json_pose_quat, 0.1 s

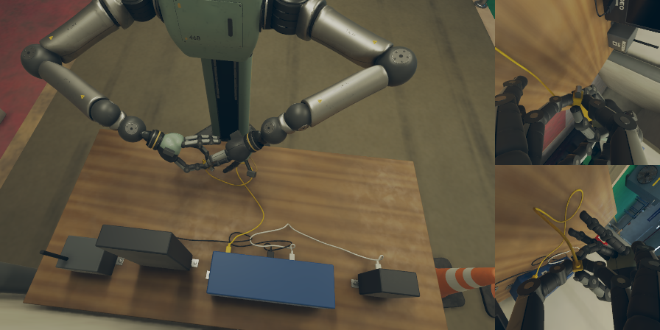R 481 17 960, 10 87 -48, -65 42 63, 8, tips 0 -14 144, 23 82 143, 0 12 146, -23 86 142. L 488 42 964, 25 -78 -58, 47 -42 78, 8, tips 0 14 144, 23 -77 145, 0 -12 146, -23 -86 142. Base. Camera 877 180 1724, -47 -3 -88, -11 99 2
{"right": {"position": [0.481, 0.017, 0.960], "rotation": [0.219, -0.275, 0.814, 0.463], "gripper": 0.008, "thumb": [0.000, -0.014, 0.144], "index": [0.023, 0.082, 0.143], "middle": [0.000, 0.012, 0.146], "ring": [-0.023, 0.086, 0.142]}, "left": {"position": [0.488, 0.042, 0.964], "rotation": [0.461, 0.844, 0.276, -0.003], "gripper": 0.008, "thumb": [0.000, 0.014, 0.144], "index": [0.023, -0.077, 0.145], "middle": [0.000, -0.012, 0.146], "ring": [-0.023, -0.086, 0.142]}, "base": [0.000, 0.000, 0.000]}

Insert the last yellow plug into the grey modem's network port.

{"right": {"position": [0.481, 0.016, 0.961], "gripper": 0.000, "thumb": [0.000, 0.009, 0.132], "index": [0.023, 0.077, 0.146], "middle": [0.000, -0.023, 0.124], "ring": [-0.023, 0.080, 0.144]}, "left": {"gripper": 0.000, "thumb": [0.000, 0.006, 0.141], "index": [0.023, -0.078, 0.145], "middle": [0.000, 0.002, 0.140], "ring": [-0.023, -0.087, 0.141]}}
